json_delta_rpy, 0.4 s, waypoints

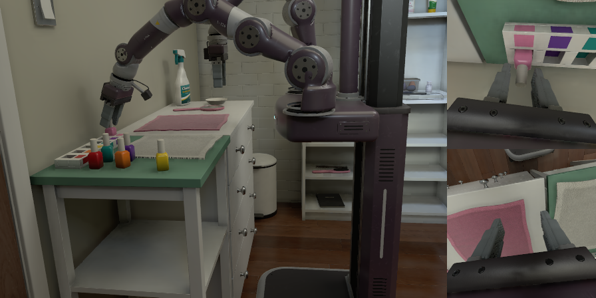R 339 -110 961, 0 0 -100, 0 100 0, 60. L 666 54 866, 42 -8 -90, 18 98 0, 35. Base. Camera 106 1227 1086, 16 -95 -25, -99 -16 -4

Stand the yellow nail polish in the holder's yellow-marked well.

{"right": {"position": {"x": -0.6, "y": -0.2, "z": 0.4}}, "left": {"position": {"x": -39.3, "y": 28.0, "z": 53.1}, "rotation": {"roll": 0.0, "pitch": -0.1, "yaw": 1.3}}}
